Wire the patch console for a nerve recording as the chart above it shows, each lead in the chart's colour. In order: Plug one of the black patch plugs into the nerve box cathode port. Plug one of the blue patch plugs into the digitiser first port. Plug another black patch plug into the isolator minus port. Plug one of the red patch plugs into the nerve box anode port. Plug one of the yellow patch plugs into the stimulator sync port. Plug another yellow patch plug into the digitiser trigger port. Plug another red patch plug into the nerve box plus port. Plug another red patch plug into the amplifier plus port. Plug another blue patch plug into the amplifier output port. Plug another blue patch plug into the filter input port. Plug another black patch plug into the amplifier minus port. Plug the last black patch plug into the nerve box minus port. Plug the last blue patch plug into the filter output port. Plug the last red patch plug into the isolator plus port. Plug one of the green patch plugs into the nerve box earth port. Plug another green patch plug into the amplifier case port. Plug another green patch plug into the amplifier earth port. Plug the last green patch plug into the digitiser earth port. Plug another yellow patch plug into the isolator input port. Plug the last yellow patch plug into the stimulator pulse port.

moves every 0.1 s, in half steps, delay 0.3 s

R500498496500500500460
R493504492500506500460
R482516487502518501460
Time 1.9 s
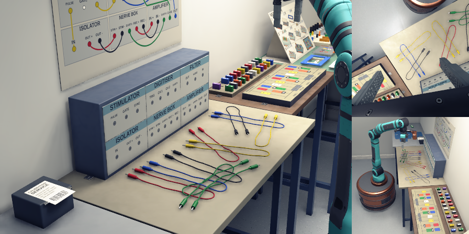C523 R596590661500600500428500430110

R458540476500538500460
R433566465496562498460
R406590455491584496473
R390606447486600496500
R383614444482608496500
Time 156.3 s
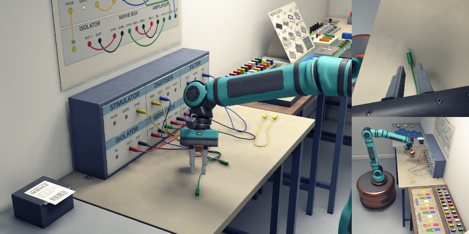C523 R516680566494587450401500513022

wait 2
R502510490
R501524478500498500500
R498544466
R498556462
R498552471500498500500
R499540482
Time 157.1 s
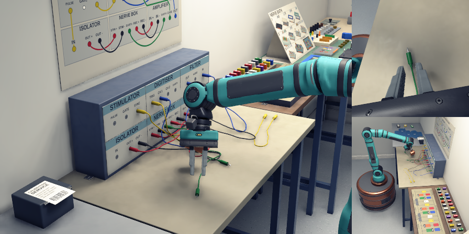C523 R516681565494587450401500513022

R502524492
hold
hold
hold
hold
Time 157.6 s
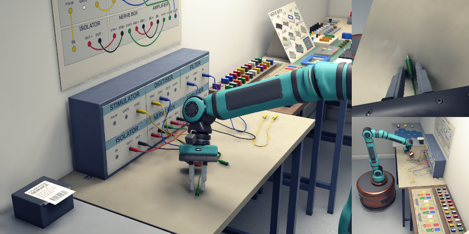C523 R516690560494586450401500511022

hold
R502498501500500500478
hold
hold
R501498498
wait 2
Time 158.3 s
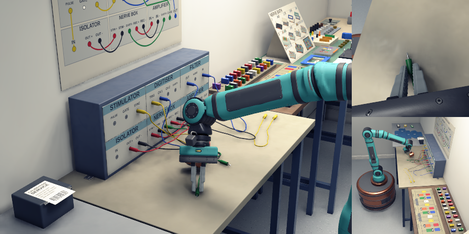C523 R516691560494586450401500511010

hold
R502486501502504501500
R503470508503510499500
R509440524504522500500
R514414546504536500500
R525390575504552500500
R532378603505566498500
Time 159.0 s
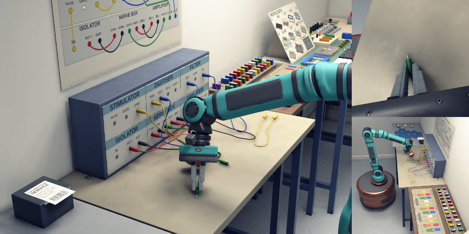C523 R516690560493587451401500513010

R540374624505576498500
R545378637503580497500
R552396650503586497500
R558416661503590499500
R564440671503594499500
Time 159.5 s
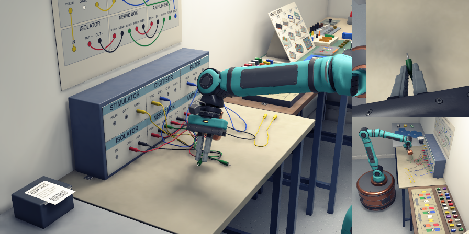C523 R519670575478588458411500546010

R569458679503594499500
R567476680501592498500
R560490675500588500500
R548510668501580503500
R538526661501572503500
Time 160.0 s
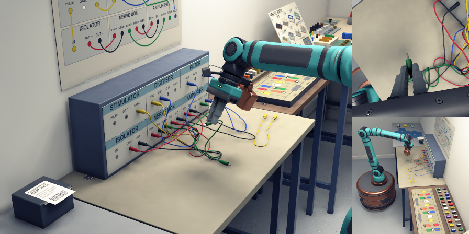C523 R530654606460589478453500588010

R530538655503566503500
R524544652503562503500
R519546645503558503500
R512544640501554503500
R501538631501546503500
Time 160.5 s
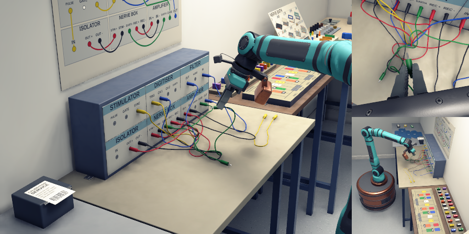C523 R538656639453588501504501600010

R490532621502538501500
R480528610504528502500
R473524602504524502500
R468522598504520502500
R468522593501518503500
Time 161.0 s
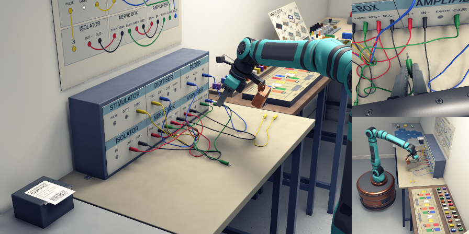C523 R540664666455588518538501593010

R469528582501514503500
R472534571501512503500
R478542552
R484544535
R490538517
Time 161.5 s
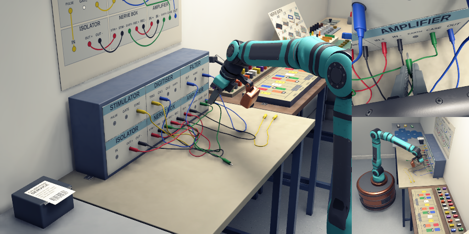C523 R534668684457587524549500587010

R494530508
hold
hold
hold
hold
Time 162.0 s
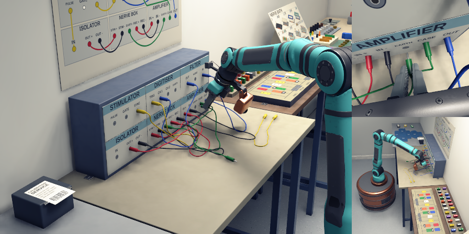C523 R530677693457586526553500585010

hold
hold
R500498496
hold
R500496496
hold
